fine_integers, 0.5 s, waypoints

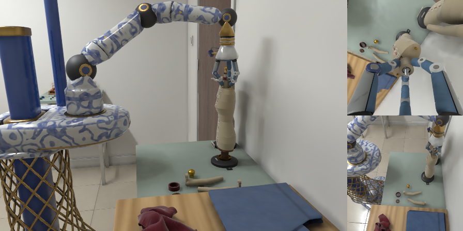R 634 -1 360, 3 2 -100, 100 1 3, 27, tips 0 -20 147, 20 12 147, -19 11 147. Base. Camera 260 -1120 533, 13 96 -26, 99 -14 -2
63398,-147,36044,22052,22230,518,2744,0,-2010,14663,1997,1200,14687,-1859,1131,14684,0,0,0

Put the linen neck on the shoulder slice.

63407,-150,35919,22056,22233,520,5195,0,-3513,14665,3108,1876,14685,-3009,1809,14682,-20,-26,0
